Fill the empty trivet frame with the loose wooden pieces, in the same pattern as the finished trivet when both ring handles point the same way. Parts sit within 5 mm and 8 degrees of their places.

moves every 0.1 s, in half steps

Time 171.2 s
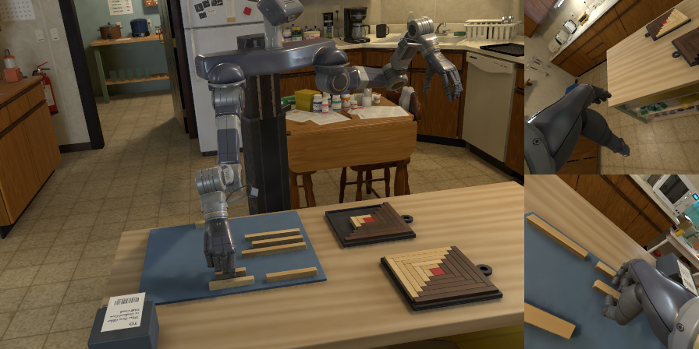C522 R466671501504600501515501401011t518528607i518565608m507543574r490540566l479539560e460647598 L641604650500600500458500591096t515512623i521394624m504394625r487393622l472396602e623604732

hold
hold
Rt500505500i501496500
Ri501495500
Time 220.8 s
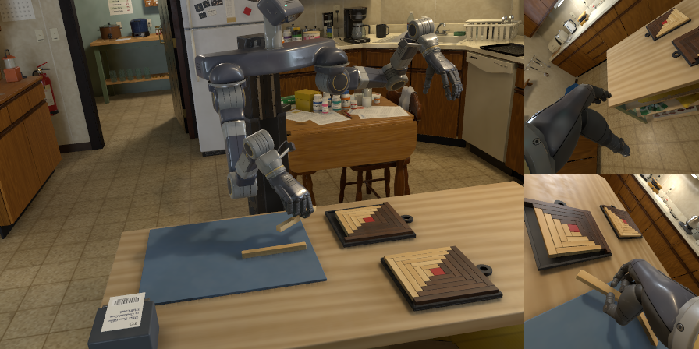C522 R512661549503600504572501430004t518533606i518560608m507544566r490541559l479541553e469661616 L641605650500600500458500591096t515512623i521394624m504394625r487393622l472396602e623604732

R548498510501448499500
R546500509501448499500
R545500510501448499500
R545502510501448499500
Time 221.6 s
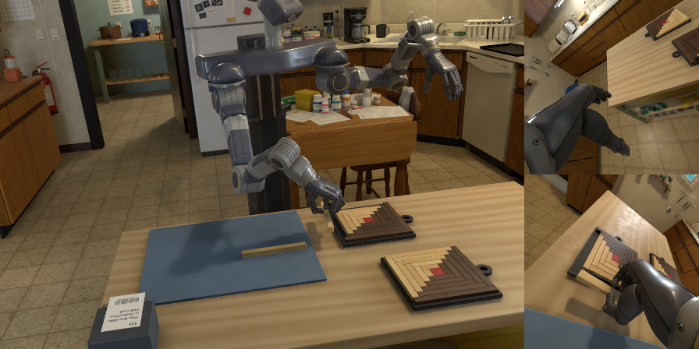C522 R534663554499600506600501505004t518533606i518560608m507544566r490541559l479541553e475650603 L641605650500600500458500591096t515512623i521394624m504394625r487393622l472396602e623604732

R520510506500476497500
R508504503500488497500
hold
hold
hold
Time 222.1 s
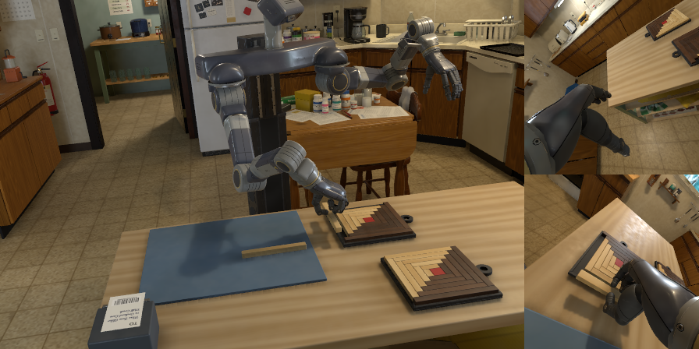C522 R536664554499600506599500513004t518533606i518560608m507544566r490541559l479541553e477649602 L641605650500600500458500591096t515512623i521394624m504394625r487393622l472396602e623604732

hold
R511514503499500501500
R522526506497500500500
R517524506497500500500
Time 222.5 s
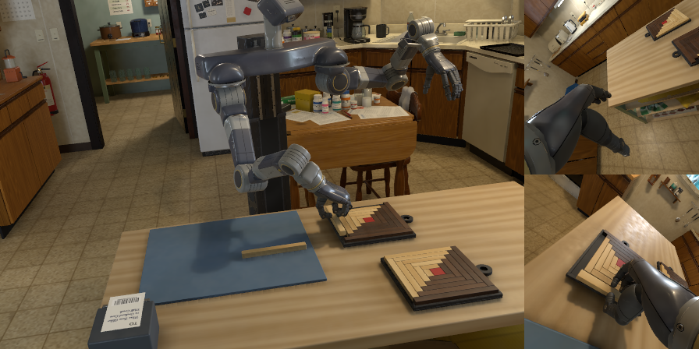C522 R539667555499600505599500513004t518533606i518560608m507544566r490541559l479541553e477650603 L641605650500600500458500591096t515512623i521394624m504394625r487393622l472396602e623604732

R506516500
R503508497
R506502497
R506500497
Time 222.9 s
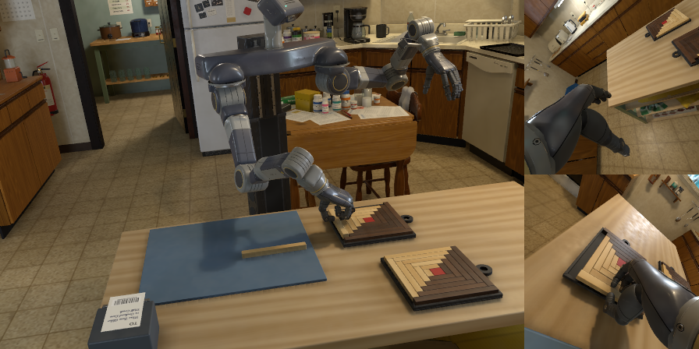C522 R541669554499600505599501513004t518533606i518560608m507544566r490541559l479541553e478650603 L641605650500600500458500591096t515512623i521394624m504394625r487393622l472396602e623604732

R506500497
R504502499
R500506500
R499508499
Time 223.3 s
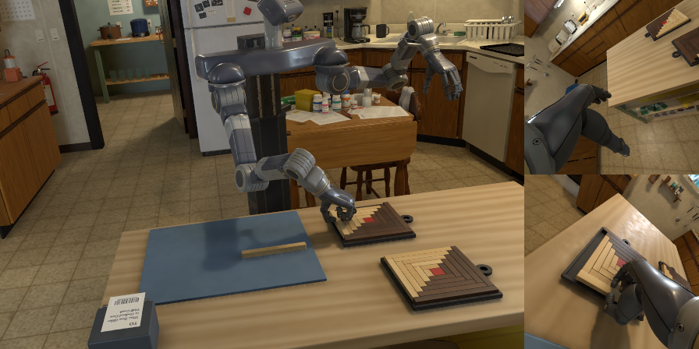C522 R542670554499600505599501513004t518533606i518560608m507544566r490541559l479541553e479650603 L641604650500600500458500591096t515512623i521394624m504394625r487393622l472396602e623604732

R499506499
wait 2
Rt499501499i500498499
Rt500499500i500499500
Rt500498500i500502500
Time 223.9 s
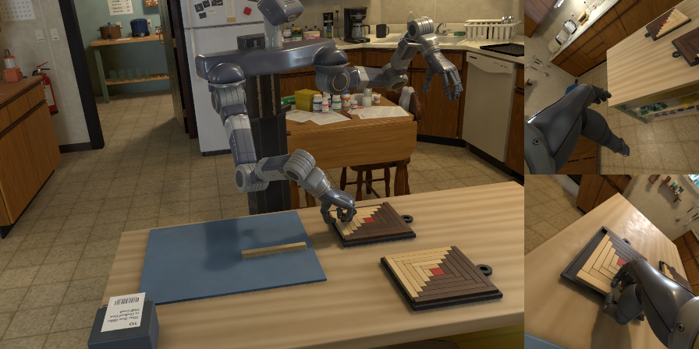C522 R542671554499600504599500513005t519532606i518559608m507544566r490541559l479541553e478650603 L641605650500600500458500591096t515512623i521394624m504394625r487393622l472396602e623604732

Rt500497501i500503500
Rt500496500i499505500
R497500503t500498500
hold
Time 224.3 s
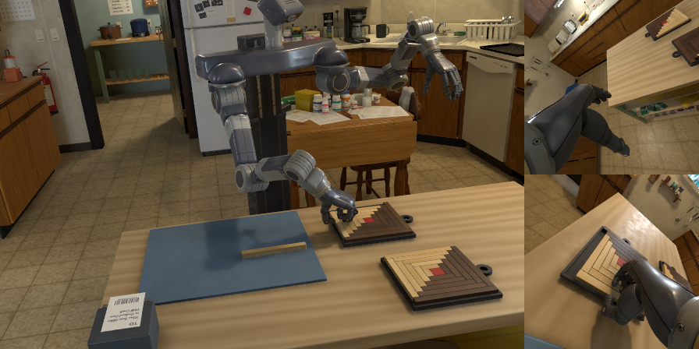C522 R542671554499600505599500513010t519528607i518563607m507544566r490541559l479541553e478650603 L641605650500600500458500591096t515512623i521394624m504394625r487393622l472396602e623604732

Ri500502501
R499494501
R497486500
R492480497500506500500i500501500m500500502r500500501l500499501
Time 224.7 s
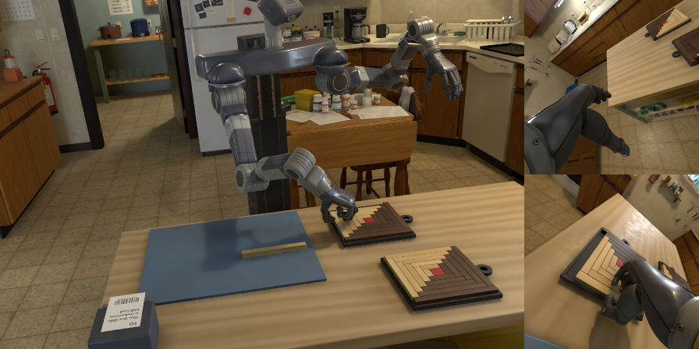C522 R542669554499600505599501512011t519529607i518565608m507544566r490541559l479541553e479649603 L641605650500600500458500591096t515512623i521394624m504394625r487393622l472396602e623604732

R479480489500518500500t499500500m500499504r500498503l500500502
R464482482500530500500m500499505l500500503
R451484474500542500500m499499505r500498503l500500503
R444486470500550500500r500500502
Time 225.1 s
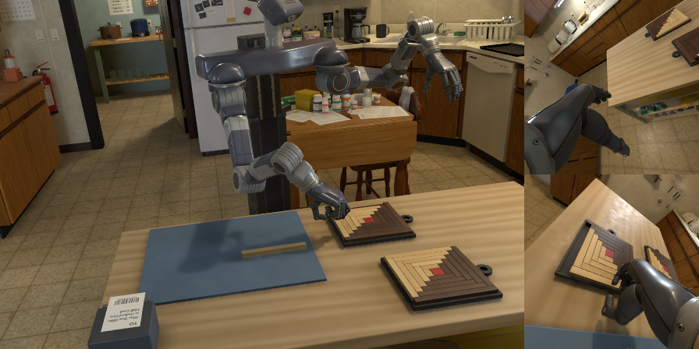C522 R534665549500600505599501486010t518529607i518565608m506543572r491539562l478541556e476651604 L641605650500600500458500591096t515512623i521394624m504394625r487393622l472396602e623604732

R443486468500552500500m500500503r500500502l500500502
R443488468500550500500r500500502
R443490468497550500500l500500501
R443494468499552501500r500501502l501498502
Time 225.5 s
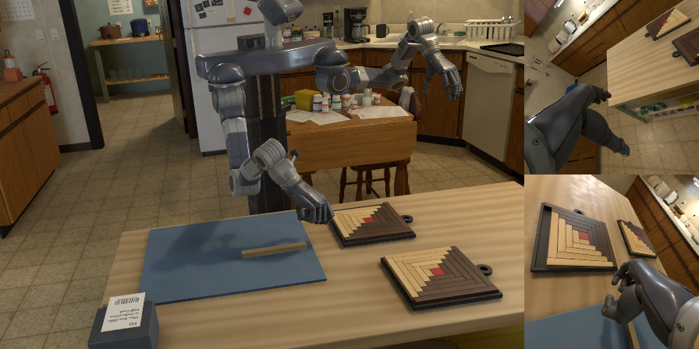C522 R522663541502600504586500448011t518529607i518565608m507543574r491539565l478541558e472655608 L641605650500600500458500591096t515512623i521394624m504394625r487393622l472396602e623604732

R443496468500552500500
R443496468500550500500l500499501
R442498470499550501500
R443500468499552501500
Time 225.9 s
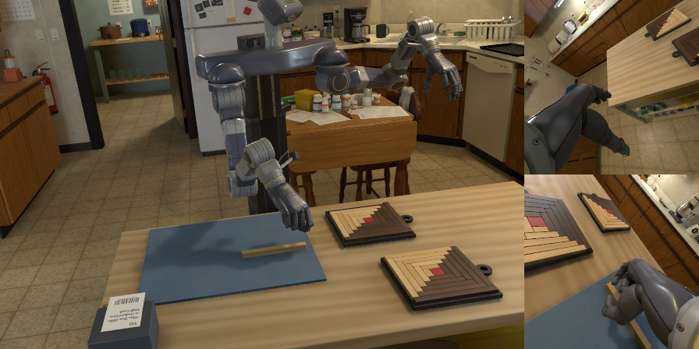C522 R509663534503600503559500419011t518529607i518565608m507543574r491540566l479539559e470657610 L641605650500600500458500591096t515512623i521394624m504394625r487393622l472396602e623604732

R443502468500552500500
R444504470500550500500
R449506471499546501500
R457508477499538501500
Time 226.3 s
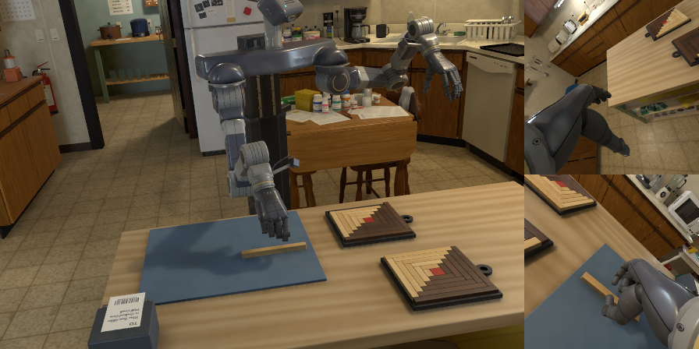C522 R498664527504600501525500403011t518529607i518565608m507543574r491540566l478539559e469658611 L641605650500600500458500591096t515512623i521394624m504394625r487393622l472396602e623604732

R468510483499528501500
R481508491499518501500
R492502497
hold
hold
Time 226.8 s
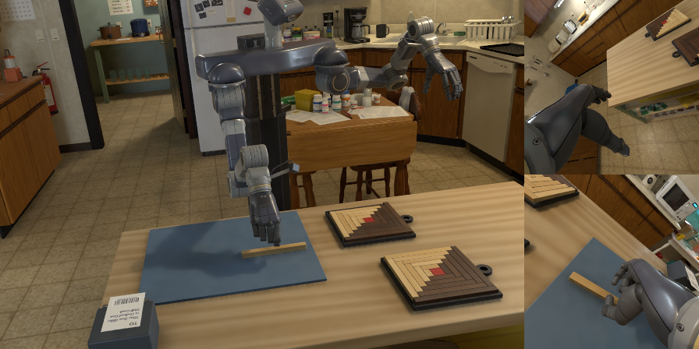C522 R495665525504600500514500401011t518529607i518565608m507543574r491540566l478539559e469658611 L641605650500600500458500591096t515512623i521394624m504394625r487393622l472396602e623604732

hold
R498514504501500499500
R498526504
R497526503501500499500
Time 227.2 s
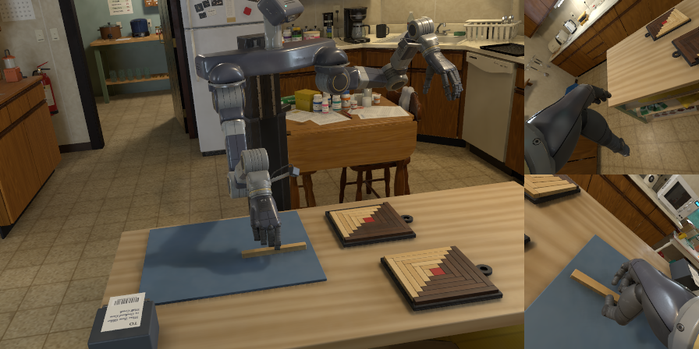C522 R495669525504600501514500401011t518529607i518565608m507543574r491540566l478539559e469659613 L641605650500600500458500591096t515512623i521394624m504394625r487393622l472396602e623604732

R499518501
R499512501
R499506501
hold
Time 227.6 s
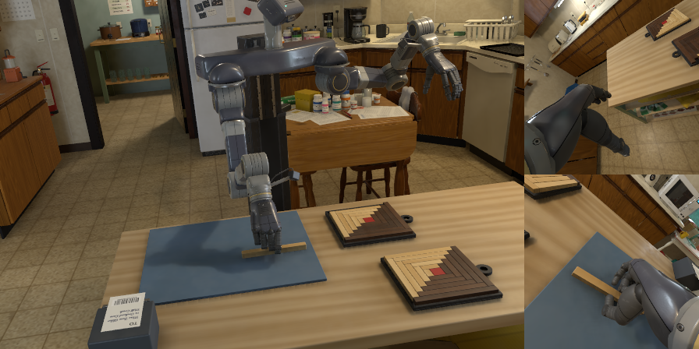C522 R495671525504600501514501401011t518529607i518565608m507543574r491540566l478539559e469660614 L641605650500600500458500591096t515512623i521394624m504394625r487393622l472396602e623604732

hold
Rt500504500i500496500
Rt500505500i500495500
hold
Ri501495500
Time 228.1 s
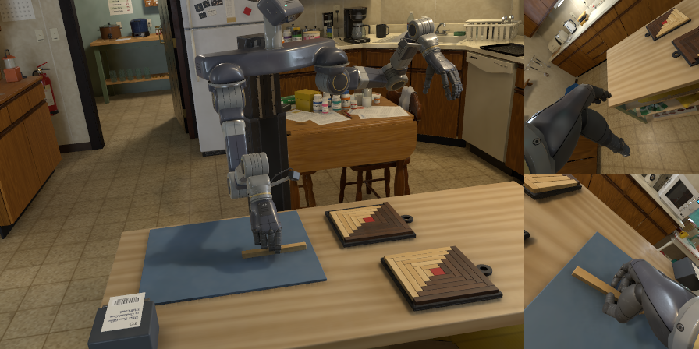C522 R495671525504600501514501401004t518533607i518561608m507543574r491540566l478539559e469660614 L641605650500600500458500591096t515512623i521394624m504394625r487393622l472396602e623604732

Ri501495500
Rt500497499i500499499
Rt500501498i500498498m500500498r499500499l501500499
Rm500500497r500500497l501500497
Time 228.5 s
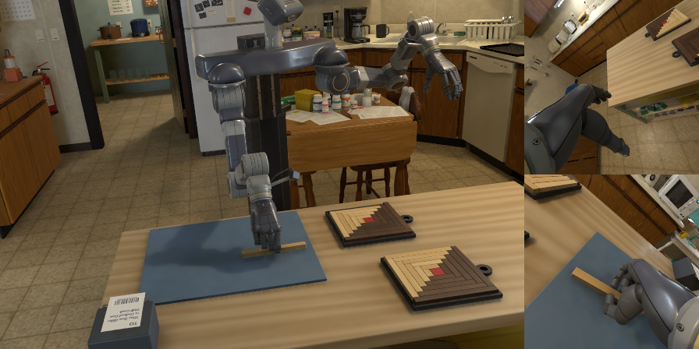C522 R495671525504600501514501401005t518531606i518559607m507543574r490540566l479539559e469660614 L641605650500600500458500591096t515512623i521394624m504394625r487393622l472396602e623604732

Rt500503499i500497499m500500497
Ri501496499m500500497r500500497
Rm500500497r500500497l500500498
Rm500500497l500500498
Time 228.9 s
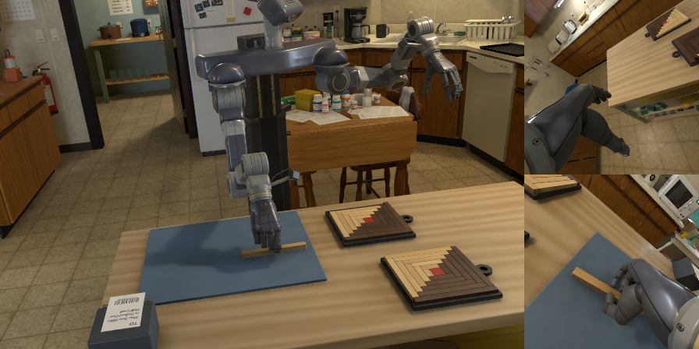C522 R495671525504600501514500401004t518532606i519559608m507543569r490540561l479539556e469660614 L641605650500600500458500591096t515512623i521394624m504394625r487393622l472396602e623604732

Rm500500497r500501498l500501498
hold
R499494501
R499484501m500501499r499501499l500501499
R499472501
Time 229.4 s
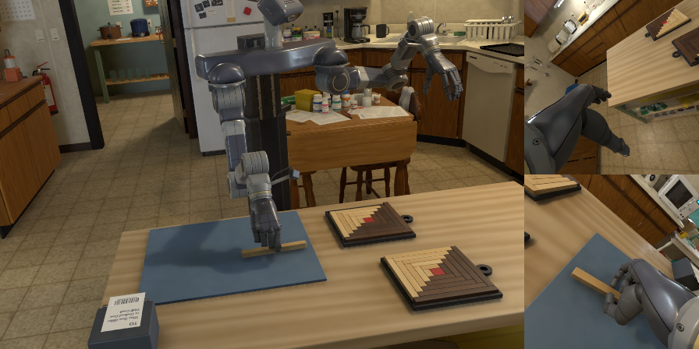C522 R495670525504600501514501401004t518533607i519559608m507544567r490541560l479540554e469659613 L641605650500600500458500591096t515512623i521394624m504394625r487393622l472396602e623604732

R501466504
R515470519
R534478534
R556484554
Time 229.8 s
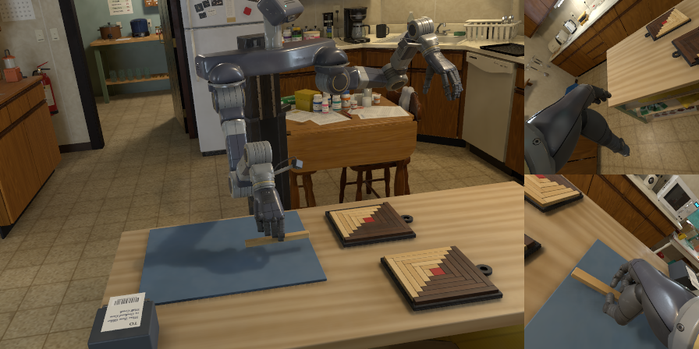C522 R499664529504600501514500401004t518533607i519559608m507544566r490541559l478541554e471659613 L641604650500600500458500591096t515512623i521394624m504394625r487393622l472396602e623604732

R575484569
R582486577501500499500
R583490578
R581494578
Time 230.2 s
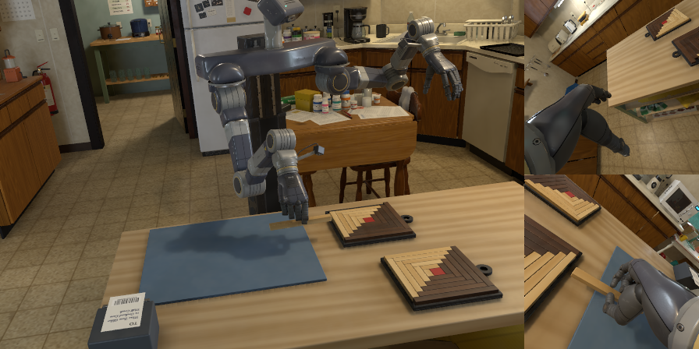C522 R514661543505600501514500401004t518533606i519559608m507544566r490541559l478541554e476661618 L641605650500600500458500591096t515512623i521394624m504394625r487393622l472396602e623604732

R579494576
R581496575
R582500577500502497500
R582502577
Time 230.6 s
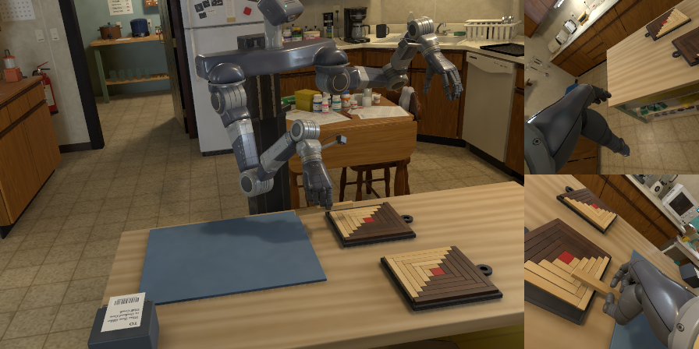C522 R535660563506600501514500401004t518533606i519559608m507544566r490541559l478541554e482662622 L641605650500600500458500591096t515512623i521394624m504394625r487393622l472396602e623604732

R581504575
R575506572
R568508565
R552508550
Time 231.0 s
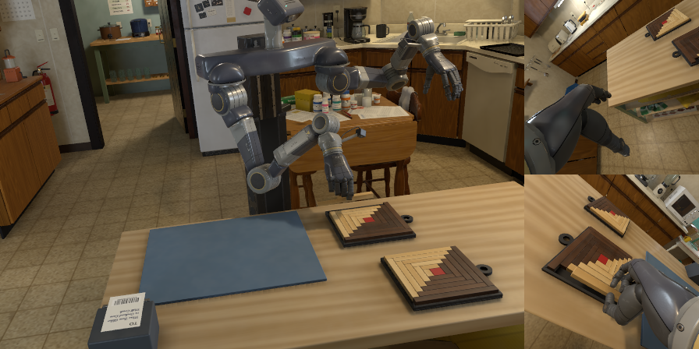C522 R552662579506600501513500401004t518533606i519559608m507544566r490541559l478541554e489660625 L641605650500600500458500591096t515512623i521394624m504394625r487393622l472396602e623604732

R536510535
R518506519
hold
hold
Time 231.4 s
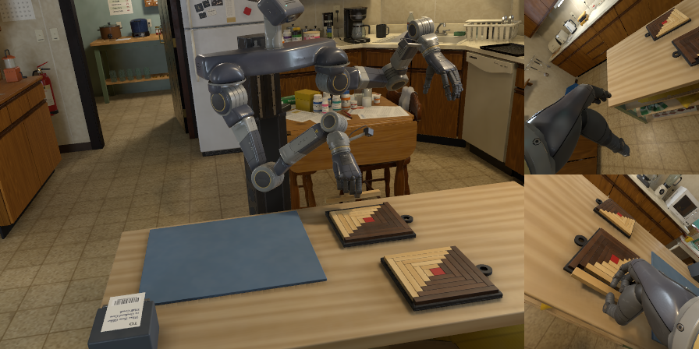C522 R558663583506600501513500401004t518533606i519559608m507544566r490541559l478541554e491660626 L641605650500600500458500591096t515512623i521394624m504394625r487393622l472396602e623604732

hold
hold
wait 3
R498512483499502501500
R498524469498504504500
